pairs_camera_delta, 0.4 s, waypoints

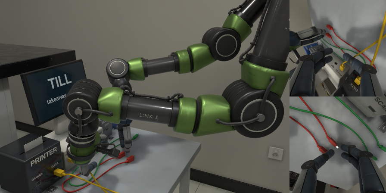R -58 157 877, 5 94 33, -20 -31 93, 15, tips 0 -17 145, 12 15 147, -12 16 146. L -131 164 738, 8 42 90, -33 87 -37, 25, tips 0 22 146, 12 -21 146, -12 -20 146. Base. Camera 461, 0 -95 -31

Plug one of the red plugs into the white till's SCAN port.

R: position x=+1 y=+18 z=+6 rotation rx=+0.0 ry=+0.2 rz=+0.1 grip=-1 thumb thumb_x=+0 thumb_y=+0 thumb_z=+0 index index_x=+0 index_y=+1 index_z=+0 middle middle_x=+0 middle_y=+0 middle_z=+0 | L: position x=+0 y=+0 z=+0 thumb thumb_x=+0 thumb_y=-1 thumb_z=+0 index index_x=+0 index_y=+0 index_z=+0 middle middle_x=+0 middle_y=+0 middle_z=+0 | base forward=+0 left=+0 turn_left=+0.0
